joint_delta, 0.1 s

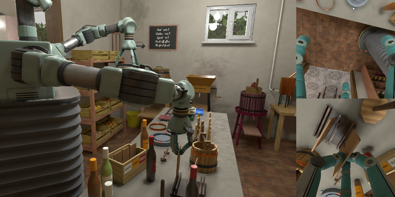R joints 82 49 -95 87 -123 94 51, 537 -324 163, 0 0 -100, -77 64 0, 0, tips 0 -9 146, 5 4 146, -5 4 145. L joints 122 39 -106 77 -111 125 -98, 540 285 474, 0 0 -100, 0 -100 0, 142, tips 0 82 147, 71 -41 147, -71 -41 147. Torso joints 411. Base. Camera 124 -932 536, 40 89 -22, 91 -41 2

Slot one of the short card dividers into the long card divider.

R602510466528537561378526t500524485i473483476m526483477 B500500500
